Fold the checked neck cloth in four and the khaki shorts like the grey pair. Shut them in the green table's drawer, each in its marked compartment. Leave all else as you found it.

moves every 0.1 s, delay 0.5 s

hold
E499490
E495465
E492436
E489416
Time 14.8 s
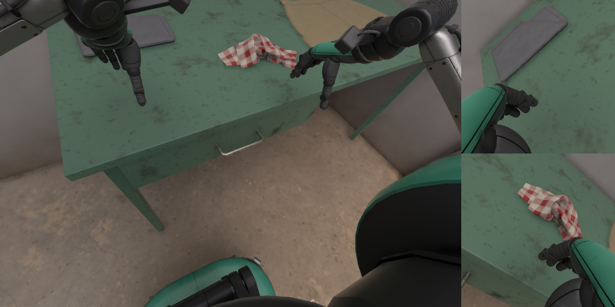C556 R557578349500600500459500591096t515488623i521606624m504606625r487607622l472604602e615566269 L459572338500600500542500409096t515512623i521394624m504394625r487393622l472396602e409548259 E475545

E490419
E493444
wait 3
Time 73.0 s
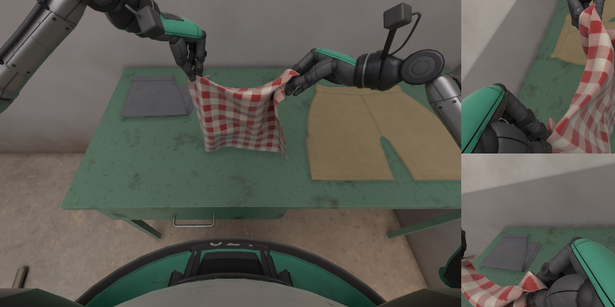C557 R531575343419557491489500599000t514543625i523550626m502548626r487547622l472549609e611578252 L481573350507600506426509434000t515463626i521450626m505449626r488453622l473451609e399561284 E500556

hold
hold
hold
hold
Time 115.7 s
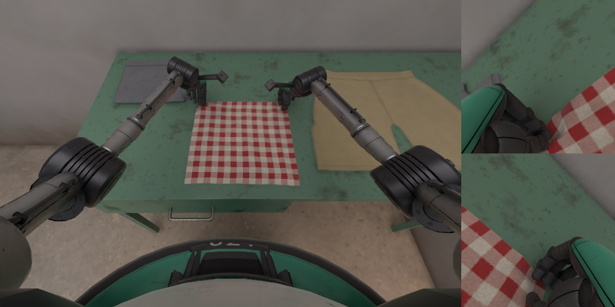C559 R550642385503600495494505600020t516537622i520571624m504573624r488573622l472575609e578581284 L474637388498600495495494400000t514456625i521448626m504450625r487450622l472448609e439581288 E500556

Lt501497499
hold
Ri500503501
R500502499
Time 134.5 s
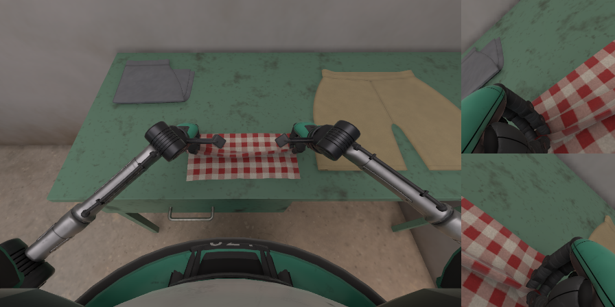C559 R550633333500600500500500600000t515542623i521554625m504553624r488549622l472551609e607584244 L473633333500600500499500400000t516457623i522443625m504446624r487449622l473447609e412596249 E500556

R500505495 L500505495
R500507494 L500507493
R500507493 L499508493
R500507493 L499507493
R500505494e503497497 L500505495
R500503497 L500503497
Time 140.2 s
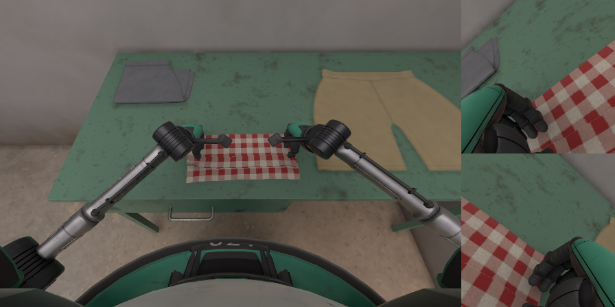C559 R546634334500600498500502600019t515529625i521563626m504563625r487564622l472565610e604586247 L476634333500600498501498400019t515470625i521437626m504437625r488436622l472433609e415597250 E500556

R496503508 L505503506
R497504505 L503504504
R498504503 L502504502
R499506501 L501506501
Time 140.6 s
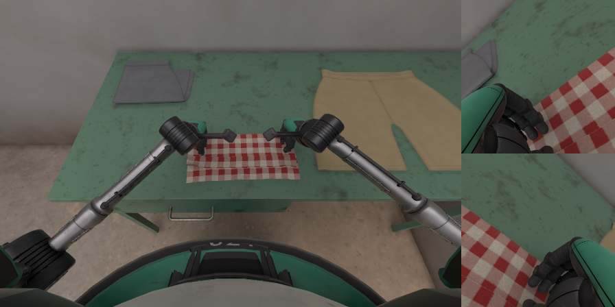C559 R543634338500600498499502600015t516532625i521561626m504562625r487563622l472564610e601588250 L479634336500600498501498400015t515468624i521439626m504438625r488437622l472435609e419598253 E500556

R499507501 L501507501
R499507500 L500507500
R500505500 L500505500
hold
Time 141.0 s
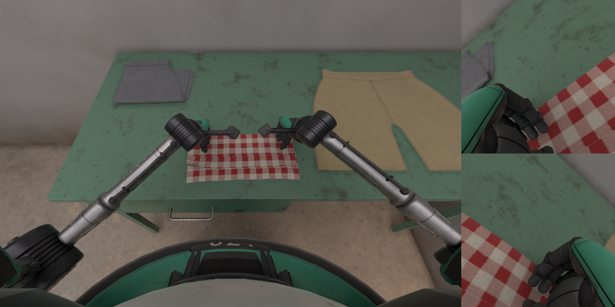C559 R542636341500600498499502600015t515532625i521562625m504562625r487563622l472564610e598589253 L480636339500600498501498400015t515468625i521438626m504438625r488437622l472435609e421598255 E500556

hold
hold
R500502500 L500502500
R500504500 L500504500
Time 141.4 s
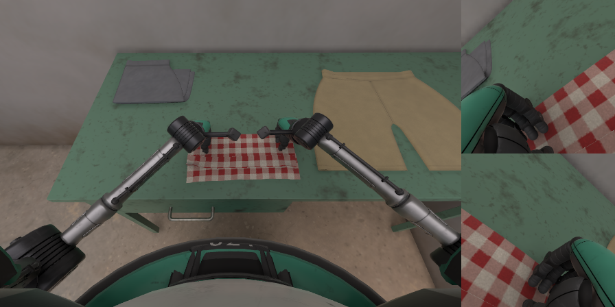C559 R541638341500600498499502600015t515532625i521562625m504562625r487563622l472564610e597590253 L481638339500600498501498400015t515468625i521438626m504438625r488437622l472435609e421598255 E500556

R500506500 L500505500
R500506500 L500505499
R500506500 L500506499
R500505500 L500505500
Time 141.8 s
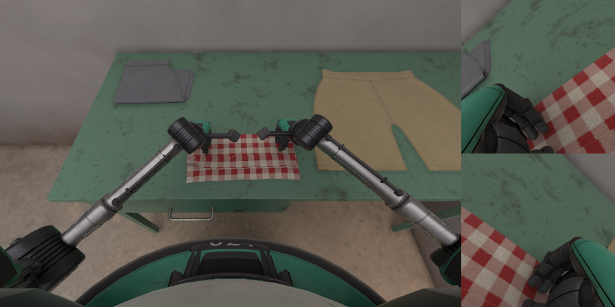C559 R541639341500600498499502600015t515532625i521562625m504562625r487563622l472564610e597590252 L481639339500600498501498400015t515468625i521438626m504438625r488437622l472435609e421598254 E500556

Rt500500499
hold
L500503500
hold
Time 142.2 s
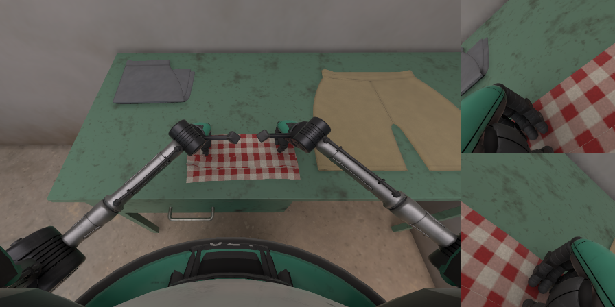C559 R541641341500600498499502600015t515532625i521562625m504562625r487563622l472564610e597590252 L481641339500600498501498400015t515468625i521438626m504438625r488437622l472435609e422598254 E500556

Rt500496500i500505501m500505500r500503500l500504500 L500503499t500502500i500497500m500496500r500498500l500498500
R500503498t500489500i500512501m500512500r500509500l501509500 L500503498t500508500i500490500m500490500r500492500l500492500
R500503497t500481500i500520500m501518500r500510500l500511500 L500503497t500514500i500482500m501482500r500490500l500488500
R501503496t500475499i500527499m501522499r500515500l500515500 L499503496t500522499i500475499m501479500r500485500l500485500
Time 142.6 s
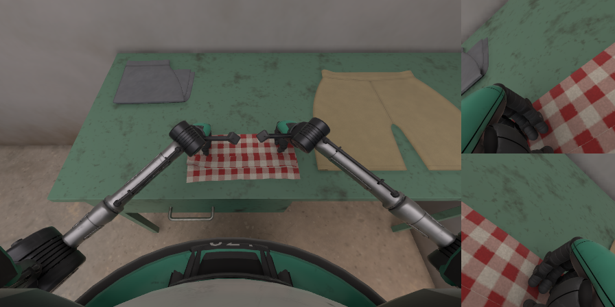C559 R541642342500600499499501600014t515532624i521561625m504561625r487563622l472564610e597590252 L481642340500600499501499400015t515468625i521439625m504439625r488437622l472435609e422598254 E500556

R501504496t500477498i500527498m501522498r500514500l500514500 L499503496t500525498i500473498m501476499r500488500l501487500
R501503496t500483498i500520498m500517499 L499503497t500513499i500479498m500481499r500489500
R500502497498500500500 L500502497t499502501l500496500
R500502497t500505502i500493502m499499502r500498500l500497499 L500502497t500498501i500504502m499495501r500498500l500499500
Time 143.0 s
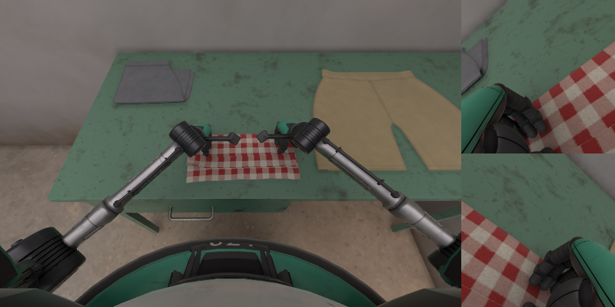C559 R541642342500600499499501600026t515526624i521566625m504569625r487569622l472571610e597590252 L481642339500600499501499400023t515471624i521435625m504433624r488432622l472430609e422599254 E500556

R500502497t500517502i500483502m499492502 L500502497t500492501i500513503m499505502r500502500l500501500
R501502496t501524501i500481502m500489502 L500502497t501486500i500516502m500509502
R501503495i500487500 L500503496498500500500t501484499i500514500m500510501
R501504495t501512499i500490500m500493500r500496500l500497500 L499503495t501487498i500512499m500509500r500503500l500503500
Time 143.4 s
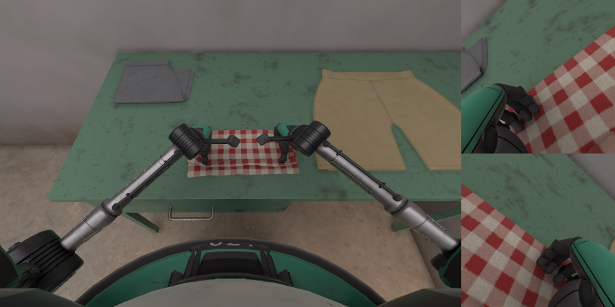C559 R541642340500600499499501600075t515502622i521594623m505591623r487583622l472586610e597590251 L481642338500600499501499400071t515494623i521407623m505410623r488418622l473415609e421599253 E500556

R500504495t500505499i500492499m500493500r500492500l500492500 L499503495t500493499i500509500m500508500r500507500l500507500
R501504495t499501500m500493500r500491500l500491500 L499503496t499499500i500506500m500507500r500509500l500509500
R501504495t499499500i500496500m500495500r500492500l500492500 L500503496t499502500i500504500m500505500r500508500l500508500
R501503496t499497501r500495500 L500503496m500504500r500506500l500506500
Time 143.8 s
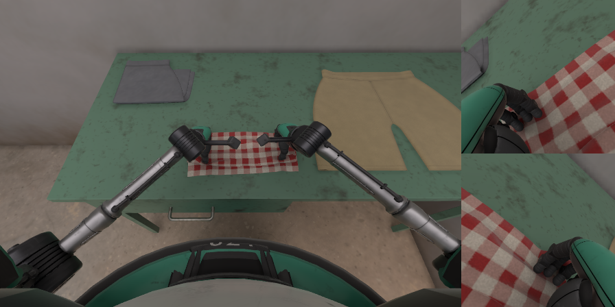C559 R541642339500600499499501600050t516518624i521580625m504585625r487581622l472583609e598590250 L481642337500600499501499400054t516484625i521416625m504412625r488418622l473416609e421599252 E500556

R501503496m500498501r500496500l500497500 L500503496t500502500r500504500
Rl500498500 L499503497t500503501m500501501
Ri500499500r500498500l500498500
Rm500499500r500498500l500498500 Lr500501500l500501500
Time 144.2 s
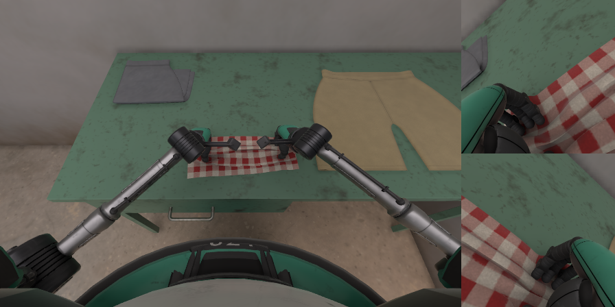C559 R541642337500600499499501600034t516525623i521572624m504576624r487573622l472574609e598590249 L481642335500600498501498400036t516475623i521426625m504422624r488426622l473424609e420599251 E500556

Rt500499500i500499500
hold
R500503498500500500500t500495500i500504501m500504501r500505501l501503501 L499502499500500500500t500504500i500496501m500496501r500495500l500496501
R500502498502500500500t500487500i500513501m500511501r500513501l500516501 L500502499502500500500t500512501i500488501m500490501r500487501l500487501
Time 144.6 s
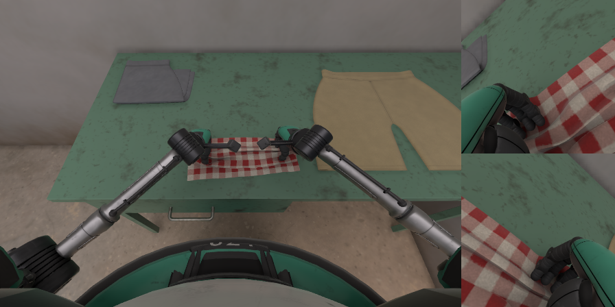C559 R541642336500600498499502600035t515522624i521571625m504574625r487568622l472570609e599590249 L481642334500600498501498400037t515478624i521428625m504425625r488431622l473428609e420599251 E500556

Rt500483501i500519501m500516501r500519500l500519500 L500502499t500516500i500483500m500485500r500481500l500481499e497499499
Rt500485500i500517500m500515500l500517498 Lt500513500i500485500m499487500r500484499l500487498e497499501
Rt500488499i500510499m500511499r500512499 L499502500t500510500i500491500m499490500
Rt500492499i500503499 Lt500507499i500497500m499493500l500497499
Rm500504500 Lm500494500l500498500
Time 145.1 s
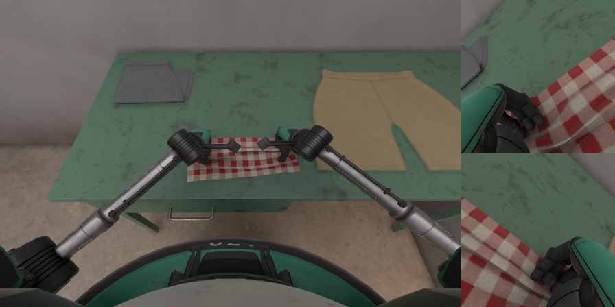C559 R541642336500600499499501600038t515520624i521572625m504575625r487570622l472571610e599590249 L481642334500600499501499400041t515481624i521426625m504424625r488428622l473426610e420599250 E500556

Rt501497500i500499500l500501500 Lt500501500i500499500m500498501r500501500
Rm500502501 Lt500494501i500502500m500503501r500505500l500504501
Rm500501501 Lt500488501i500505501m500505501
Rt501500500 Lt500487500i500506500m500506500
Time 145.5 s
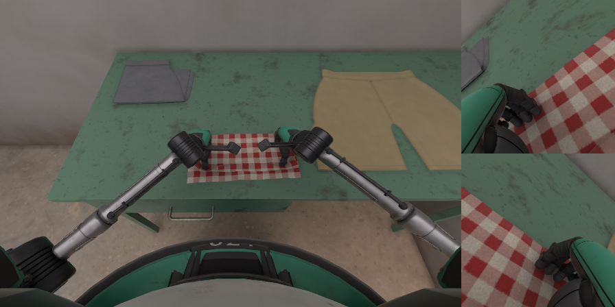C559 R541642336500600500499500600072t515504624i521591626m504591625r487587622l472591608e599590248 L481642334500600500501500400070t515496625i521410626m504411625r488411621l473410609e419599250 E500556

Rt500505500i500497500m500499500r500496500l501496501 Ll499499499
Rt500510501i500495501m500498500r500495500l500495501 Lt500496500i500503500m500505500r500503500l499500499
Rt500511501i500494500m500497500r500495500l500495501 Lt500498500i500503500m500505500r500506500l499503499
Rt500507500r500496500l500497500 Lt500499500m500505500r500506500
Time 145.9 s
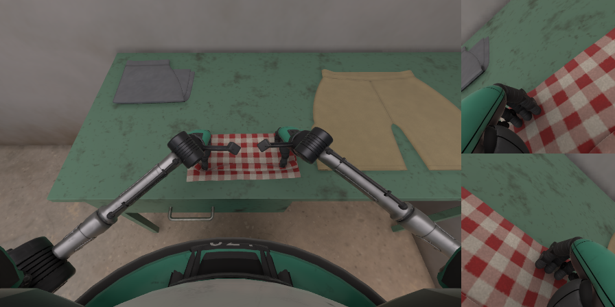C559 R541642336500600500499500600077t515500624i521590625m504593625r487591622l472593608e599590248 L481642334500600501501501400072t515496625i521409626m504409625r488413621l473413610e419599250 E500556

Rt500503500i500499500m500498500r500497500l500498500 Lt500500499r500505500l500502498
Rt500502500i500499500m500497500r500496500l500497500 Li500502500m500503501r500503500l500502499
Rl500497500 Lm500502500r500503500
Rt500501500 Lm500502500l500502500
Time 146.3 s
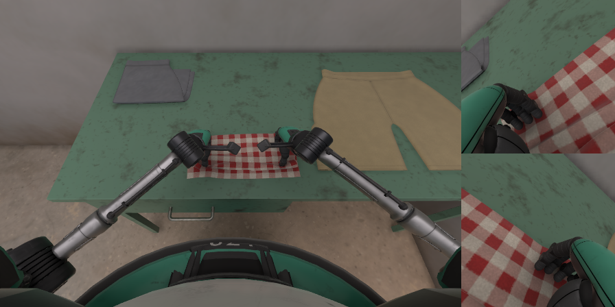C559 R541642336500600500499500600070t515504624i521587626m504591625r487587622l472588609e599590248 L481642334500600500501500400057t515487625i521415626m504414625r488416621l473417611e419599250 E500556

Rr500498500 Li500501500m500502500r500502500
hold
Rm500499500l500499500 Lt500500501l500501500
hold
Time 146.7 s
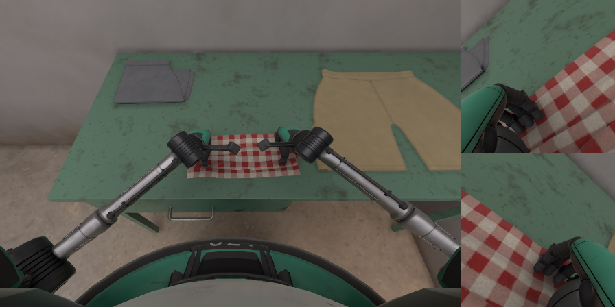C559 R541642336500600500499500600063t516508625i521584625m504588625r487582622l472584609e599590248 L481642334500600501501501400054t515486624i521417626m504419625r488422621l473421609e419599250 E500556

hold
Li500501500m500501500r500501500
Rt499498501i500502501m500501501r500503501l500503500 Lt500503500i500498500m500498500r500497501l500497500
Rt499490500i500509501m500509501r500513501l500512498 Lt500513501i500488501m500487502r500485502l500489499
Rt500483499i500516500m500517500r500522500l500517495 Lt500522499i500482500m500478500r500477501l500479496
Rt500483498i500516499m500517500r500522499l500516494 Lt500521498i500482499m500477500r500477500l500479494
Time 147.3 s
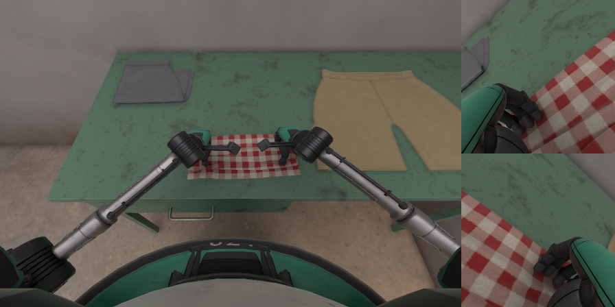C559 R541642336500600500499500600063t516508624i521583625m504587625r487580622l472582609e599590248 L481642334500600501501501400053t515487624i521418626m504420625r488424621l473422609e419599250 E500556

Rt500487497m500514499 Lt500514497m500480498r500483498
Rt500492497i500506498m500510499 Li500494498m500486498l500493496
Rt500494498m500507499 Lt500503500
Rt500499500l500501500
Rt500502501m500501500 Lm500500501l499498499
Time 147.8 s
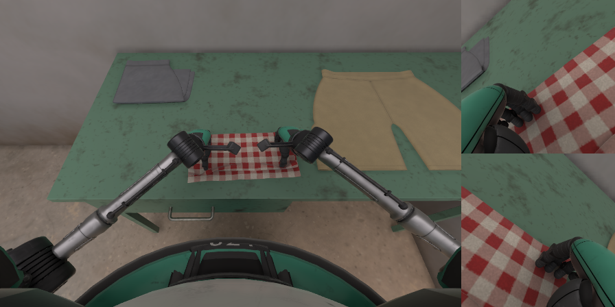C559 R541642336500600500499500600087t515495625i521597626m504598626r487598623l472596606e599590248 L481641334500600501501501400084t515502625i521403626m504405626r488406623l472406607e419599250 E500556

Rt500504501i501504498m500499500l500502499 Lm500501501
Lm500503501
Ri501505498m500498500 Lm500504501
Ri501506498m500498501 Lm500504501
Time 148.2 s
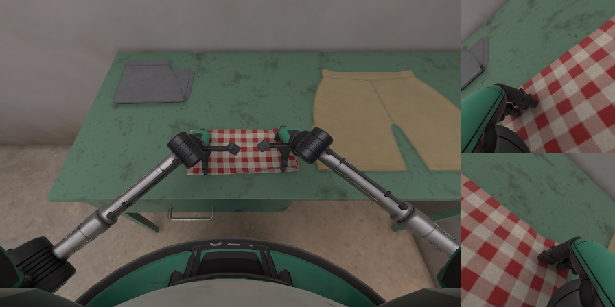C559 R541642336500600500499500600096t515484621i521603625m504610625r487607622l472603603e599590247 L481642334500600500501500400096t515513623i521395624m504388624r488393621l473397603e419599250 E500556

Rm500497501 Lm500505501
Lm500505501
Ri500499500m500496501 Lm500505501
Ri499498501m500496501
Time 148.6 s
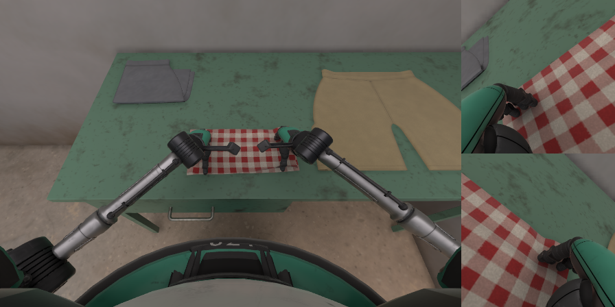C559 R541642336500600500499500600096t515488623i521603625m504610624r487607622l472605602e599590247 L481642334500600500501500400096t515513623i521394624m504388624r488393621l472396602e419599250 E500556

Rm500495501 Lm500504501
Lm500504501
hold
Rm500496501
hold
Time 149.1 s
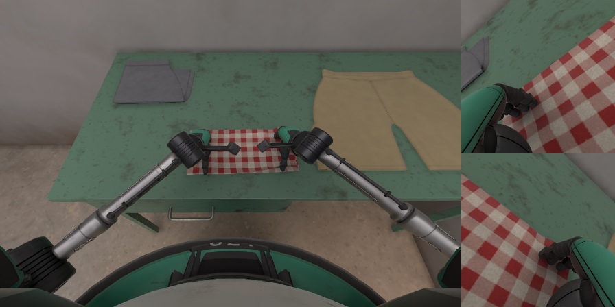C559 R541642336500600501499499600096t515488623i522607624m504609625r487607622l472605602e599590247 L481642334500600501501501400096t515513623i521394624m504392625r488393621l472395602e419599250 E500556

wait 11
Lm500503500
hold
hold
Lm500501500
Rm500498500
hold
hold
Rm500498501 Lm499501501
Lm499500501
hold
hold
hold
hold
hold
Lm500500501
hold
Lm501500500
hold
hold
hold
hold
Rm500499500
hold
hold
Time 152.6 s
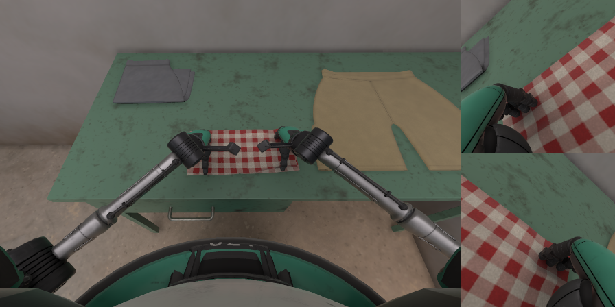C559 R541642336500600501499499600096t515488623i521606624m504606625r487607622l472605602e599590247 L481642334500600501501501400096t515512623i521394624m504394625r488393621l472395602e419599250 E500556

hold
Rm500498501
L500501501498500500500
R500501500498500500500
hold
hold
L500502500
Lm499500500
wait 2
Lm500500501
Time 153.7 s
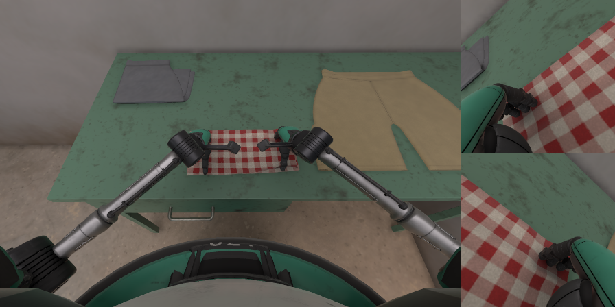C559 R541642336500600500499500600096t515488623i521606624m504606625r487607622l472605602e599590248 L481642334500600500501500400096t515512623i521394624m504394625r488393621l472395602e419599250 E500556

hold
hold
hold
hold
Lm500501500
hold
hold
hold
Lm500501501
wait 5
Lm500502500
hold
hold
hold
Lm500502501
hold
hold
R500498500 L500498500
R500492500 L500492500
R500485501m500499500 L500484501
R500479500m500501499e506493506 L500479501m500499500
R502477499500496500500 L498477500500504500500
R505478499500491500500 L495478500500509500500
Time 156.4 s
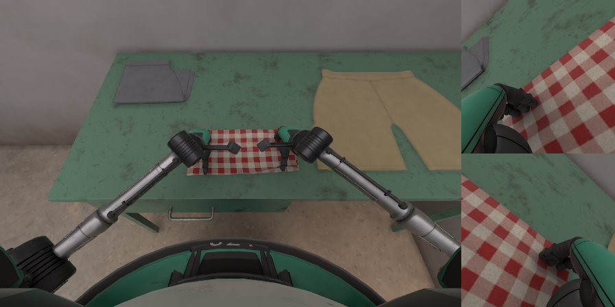C559 R541642336500600500499500600096t515488623i521606624m504606625r487607622l472605602e599590248 L481642334500600500501500400096t515512623i521394624m504393625r488393621l472395602e419599250 E500556

R510480500500488500500m500501500 L491480500500512500500
R516481500500487500500 L487482501500513500500
R517484499500489500500 L485484501501512500500
R516488499500491500500 L486488500501509500500
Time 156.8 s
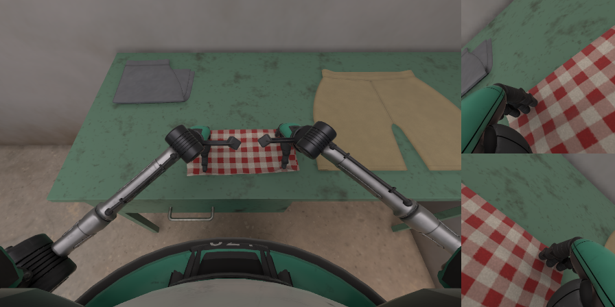C559 R541637336500600499499501600096t515488623i521606624m504605625r487607622l472605602e600589249 L481636334500600499501499400096t515512623i521394624m504395626r488393621l472395602e419598251 E500556

R511492499500494500500 L490493500500506500500
L495497500
hold
R500500500500500501500
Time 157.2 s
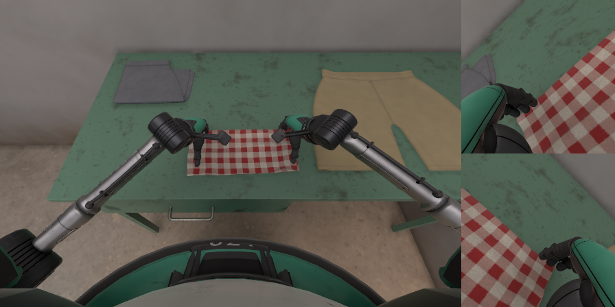C559 R545628336500600499484501599096t515488623i521606624m504606625r487607622l472605602e608582249 L478628334500600499486499401096t515512623i521394624m504394626r488393621l472395602e413595253 E500556

hold
hold
hold
hold
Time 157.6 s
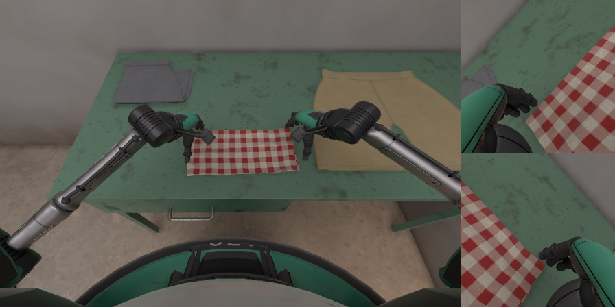C559 R550625335501600500475500597096t515488623i521606624m504606625r487607622l472605602e613576248 L473625334500600500477500403096t515512623i521394624m504394626r488393621l472395602e407592252 E500556

hold
hold
hold
hold
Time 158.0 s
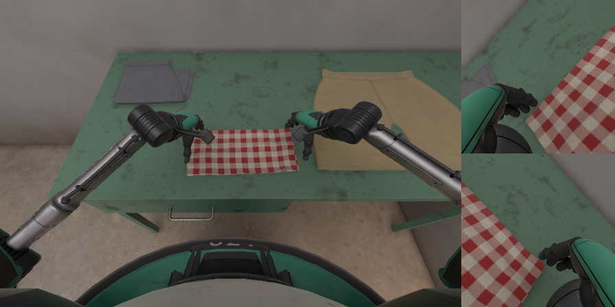C559 R550625335500600500475500597096t515488623i521606624m504606625r487607622l472605602e613576248 L473625334500600500477500403096t515512623i521394624m504394626r488393621l472395602e407592252 E500556

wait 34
R498500499500498500500t500510502i500493501m500496500r500497500l500498501 L502500502500502500500t500493502i500508502m500503500r500504500l500502501
R496500497500495500500t500515501i500488501m500490500r500491500l500493504 L504500504500504500500t500487502i500514502m500508500r500509500l500506503
R494500496500492500500t500517501i500485501m500487500r500489500l500492504 L507499507500507500500t500486501i500515501m500511499r500512500l501508504
R492500495500490500500t500513500i500487500m500487500r500489500l500493503 L509499509500510500500i500511500m500511500r500512500
R490499493500488500500t500513500i500488500m500488500r500489500l500492503 L512499511500512500500i500510500m500512500r500512500l500505502
R487499492500485500500t500512500i500488500m500488500r500489500l500492503 L514500512500514500500i500511500m500512500r500512500l500506503
R486500491500483500500t500504500i500490500m500488500r500489500l500489502 L516499513501516499500t500513498i500511500m500512500r500512500l500509503
R485500492500483500500t500503500i500495500m500494500r500488500 L516499513501517499500i500504500m500511500r500506500l500513502
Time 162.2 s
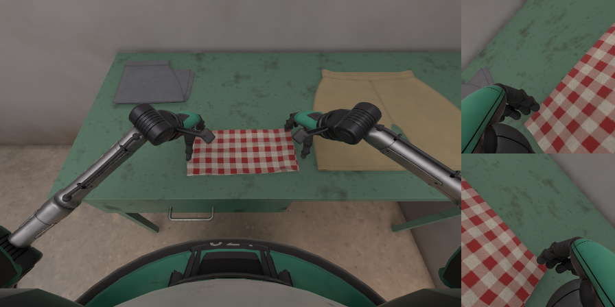C559 R549625335500600500470500596083t515500624i521596625m504599625r487600622l472600605e613576248 L474625335500600500473500404086t515504624i521406626m504400626r488400621l472400604e407592253 E500556

R484500492500483500500t500502500i500497500m500495500r500495500l500495500 L516500512500517500500i500503500m500505500r500505500l500513501
R484500492500483500500m500497500r500496500l500495500 L516500511500516500500t500499500m500499500r500504500l500504500
R484500493500483500500i500498500m500499500l500495500 L516499511500516499500t500489502i500506499m500500499l500503500
R483499493500483500500t500509499i500494499m500498499 L516499510500516499500t500498500i500501500m500503500l500501500
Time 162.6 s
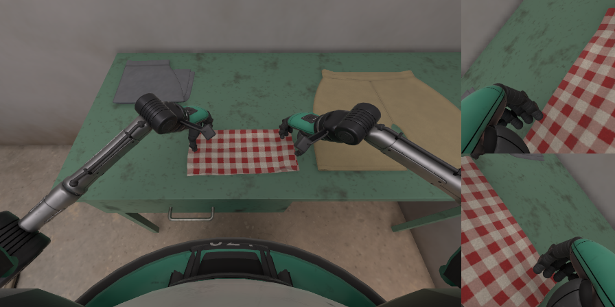C559 R544625332500600500453500588051t515515624i521580625m504583625r487586622l472590609e614574249 L480625340499600500456499410064t515497625i521420626m504415625r488416622l472408608e409591259 E500556

R483499494500482500500t500501500i500499500m500499500 L516499509500516500500t500496499l500502500
R483500494499482500500t500506500i500497500m500497500 L516500508500517500500t500493499
R483500495499483501500t500497501i500503501m500500501 L517500508501517499500t500490500
R481500495500483501500 L516500508501517499500t500489500
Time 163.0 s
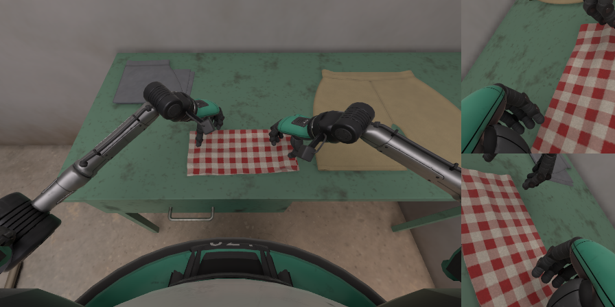C559 R538625328501600500433500574044t515517624i521576625m504576625r487577622l472580609e614573251 L486625345499600500436499423069t515506625i521424626m504421625r488423622l472420610e412589266 E500556

R480502495500483500500 L517502507500517500500t500488500
R478504495500483500500t500498500 L518503507500517500500t500493500
R477506496500484500500 L519506506500517499500t501488499i500507499m500503499
R477508496500483500500 L518507506500517499500t500498500i501500500m500499500
